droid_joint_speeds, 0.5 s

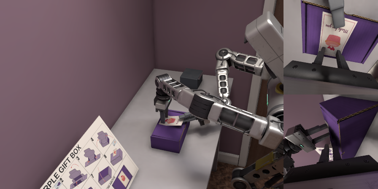R joints 91 28 -119 127 -10 -72 -153, 462 8 96, 87 44 -23, -26 0 -97, 12. L joints 105 1 -115 53 -63 80 46, 549 12 86, 1 0 -100, 2 100 0, 36. Torso joints 311. Base. Camera 211 1065 960, 33 -77 -55, -94 -34 -7

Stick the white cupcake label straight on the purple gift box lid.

[0.08, 0.25, -0.06, 0.25, -0.05, 0.00, -0.02, 0.89, -0.01, 0.00, 0.00, -0.01, 0.00, 0.00, -0.01, 0.67, 0.000, 0.000, 0.000, 0.000]
